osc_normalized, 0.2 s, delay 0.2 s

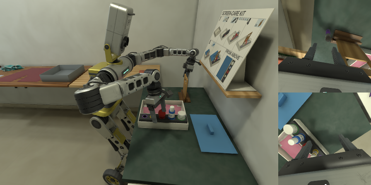R 384 -224 168, 19 -4 -98, -25 -97 -1, 90. L 472 372 130, -22 -5 -97, 22 -97 0, 51. Base. Camera 499 -783 619, -32 81 -49, 94 33 -6

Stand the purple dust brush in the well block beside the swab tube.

[0.150, -0.213, -0.043, -0.012, -0.026, -0.032, -0.63, 0.025, -0.004, -0.023, -0.001, 0.010, -0.002, 0.08, 0.000, 0.000, 0.000]
